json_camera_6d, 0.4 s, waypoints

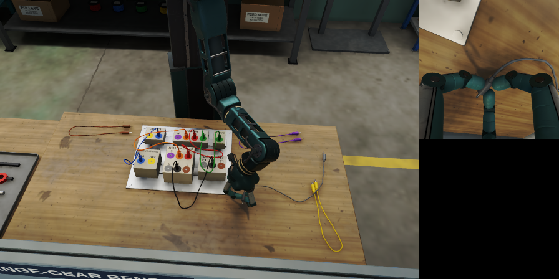R 120 199 1118, 14 72 68, 98 0 -19, 12, tips 0 -16 136, 12 7 135, -11 7 135. Base. Camera 1866, 0 -63 -77
{"arm": {"position": [0.120, 0.199, 1.118], "rotation": [0.141, -0.691, 0.709, 0.981, -0.001, -0.195], "gripper": 0.012, "thumb": [0.000, -0.016, 0.136], "index": [0.012, 0.007, 0.135], "middle": [-0.011, 0.007, 0.135]}, "base": [0.000, 0.000, 0.000]}

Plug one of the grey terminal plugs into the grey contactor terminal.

{"arm": {"position": [0.123, 0.254, 1.102], "rotation": [-0.134, -0.765, 0.630, 0.991, -0.101, 0.087], "gripper": 0.000, "thumb": [0.000, -0.010, 0.132], "index": [0.008, 0.000, 0.132], "middle": [-0.010, 0.003, 0.134]}, "base": [0.000, 0.000, 0.000]}
